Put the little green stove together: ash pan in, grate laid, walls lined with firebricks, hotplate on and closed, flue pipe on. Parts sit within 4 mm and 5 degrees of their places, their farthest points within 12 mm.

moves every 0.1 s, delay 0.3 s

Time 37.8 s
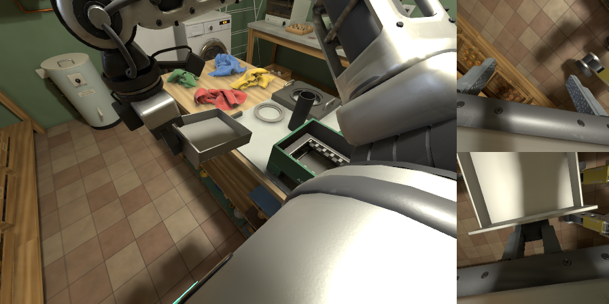C549 R474565305508599506566499425024e535499334 L399550266484597520591522465110e407477185 E462550

R500499500501500499500
hold
R501499500501500499500 B500500501
B500500507
B500500515
B500500516
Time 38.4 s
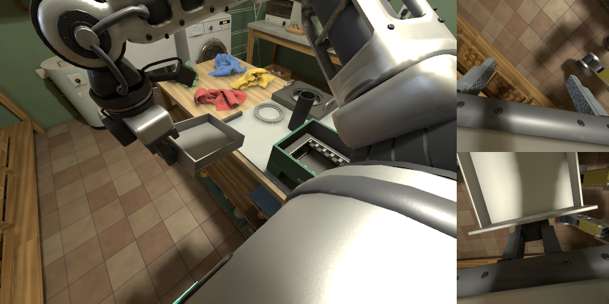C549 R472567301507600507571500430024e530500333 L399550266484597520591522465110e407477185 E462550

B498500508
R500498501 B489500501
B474500499
B459500500
B449500500
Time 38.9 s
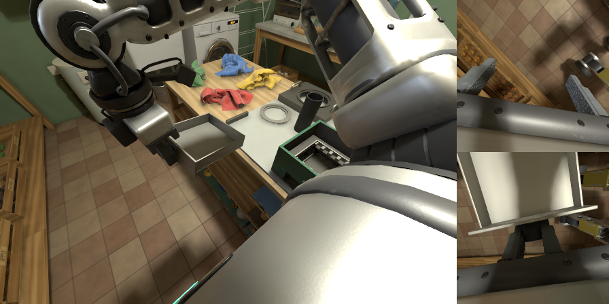C549 R473567301508599507571499430024e530500333 L399550266484597520591522465110e407477185 E462550

B444500500
B446500500
B453500500
R500499500501500499500 B466500500
B481500500
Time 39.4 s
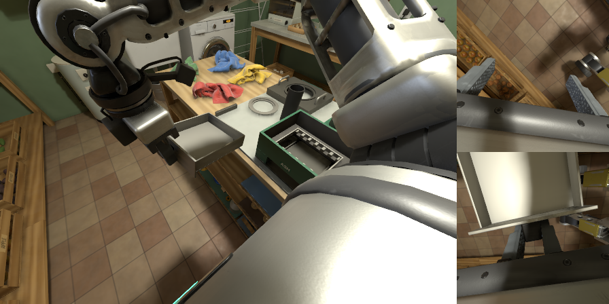C549 R472567301508599507571499430024e530500333 L399550266484597520591522465110e407477185 E462550

B495500495
B502500482
B502500464
R501499501 L501500501 B500500449
B499500440
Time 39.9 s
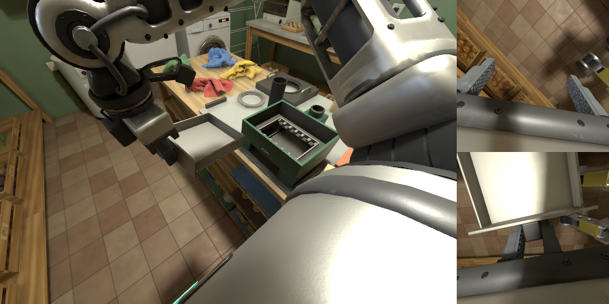C549 R472567301508599508571500430024e529500333 L399550266484597520591523465110e407477186 E461550

R501499500 B500500440
B500500448
B500500462
B499500480
hold
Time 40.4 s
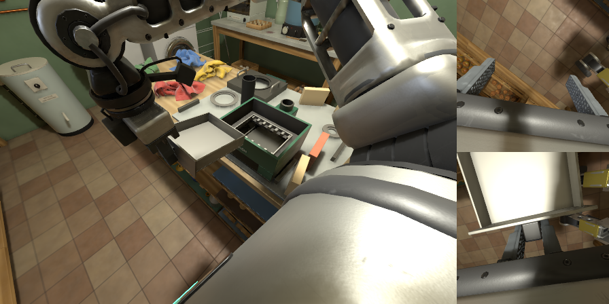C549 R472567301508599507571500430024e532500333 L399550266484597520591522465110e406477188 E462550

L499500498
R499499500
L500500500
hold
hold
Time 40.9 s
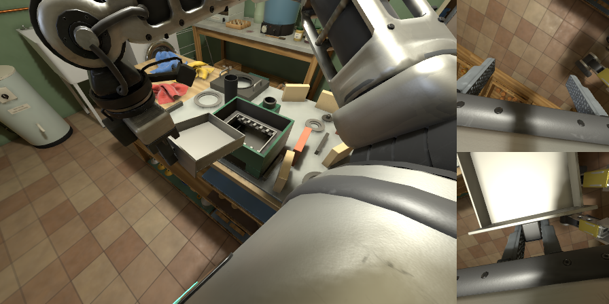C549 R473567301508599507571500430024e530500333 L399550266484597520591522465110e407477185 E462550

hold
R501508501
R501518501
R501530501501499499500
R500538501
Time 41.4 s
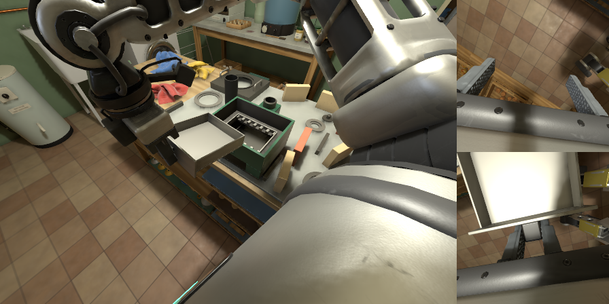C549 R472567301508599507571500430024e529500333 L399550266484597520591522465110e407477185 E462550

R501543500
R501543500
R501542500e489520503
R500540501e488518501
R500532500e492516502
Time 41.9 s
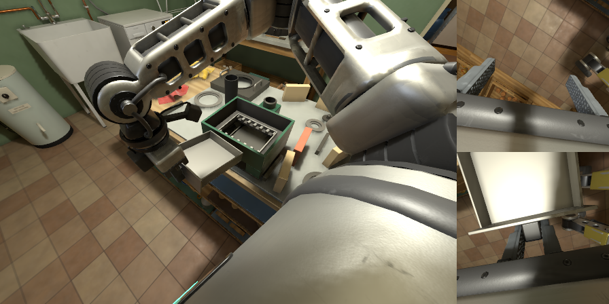C549 R473586302508599508572500431024e526508336 L399550266484597520591522465110e407477185 E462550

R500521500e494512501
R500510500e496504500
Re499499499
hold
hold
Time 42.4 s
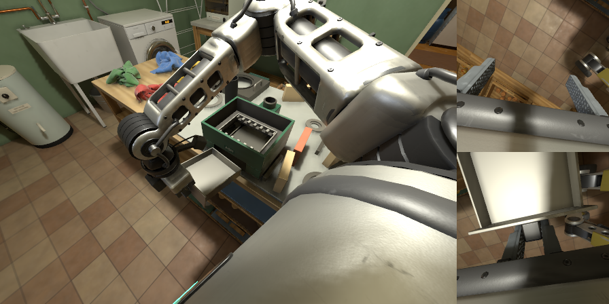C549 R473604302508599508572500431024e521518337 L399550266484597520591523465110e407477185 E462550

hold
R504499504501500500500
R507499507
R507499507
R504498506
R502496504
